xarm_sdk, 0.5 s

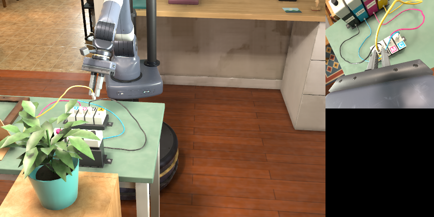R 596 -161 124, 45 -27 -85, -50 -87 1, 12. Base. Camera 1804 -137 802, -83 16 -53, 18 98 0
arm.set_servo_cartesian([596.3, -160.6, 124.4, 179.4, -31.3, -29.8])
arm.set_gripper_position(96)
base.move(0.0, 0.0, 0.0)

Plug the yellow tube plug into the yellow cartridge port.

arm.set_servo_cartesian([619.0, -149.1, 92.4, 180.3, -44.9, -16.3])
arm.set_gripper_position(0)
base.move(0.0, -0.1, 0.0)
